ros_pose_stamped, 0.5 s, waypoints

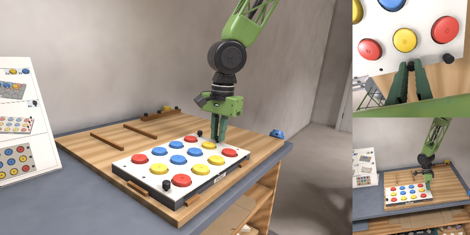R 903 81 48, 0 0 -100, 75 -67 0, 15. Base. Camera 1042 732 301, -2 -96 -28, -100 1 5
pose: {position: {x: 0.9027, y: 0.0812, z: 0.0480}, orientation: {x: -0.913, y: -0.408, z: 0.000, w: 0.001}}
gripper: {position: 0.0145}
base: {forward: 0.0000, left: 0.0000, turn_left: 0.000}

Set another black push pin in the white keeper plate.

pose: {position: {x: 0.9026, y: 0.0812, z: 0.0576}, orientation: {x: -0.913, y: -0.408, z: 0.000, w: 0.002}}
gripper: {position: 0.0246}
